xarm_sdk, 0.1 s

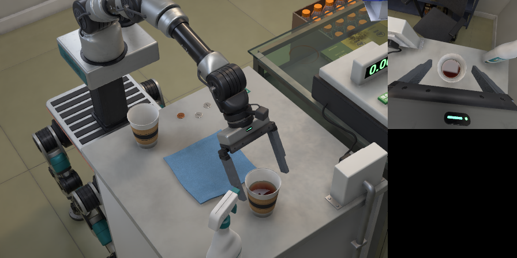R 810 40 1011, 50 3 -87, 5 -100 0, 128. Camera 1554 -587 2189, -60 36 -71, 56 83 -5
arm.set_servo_cartesian([810.0, 40.5, 1011.3, 180.0, -30.0, 3.1])
arm.set_gripper_position(850)

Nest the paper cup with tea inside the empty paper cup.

arm.set_servo_cartesian([810.0, 40.4, 1011.4, 180.0, -30.0, 3.1])
arm.set_gripper_position(584)
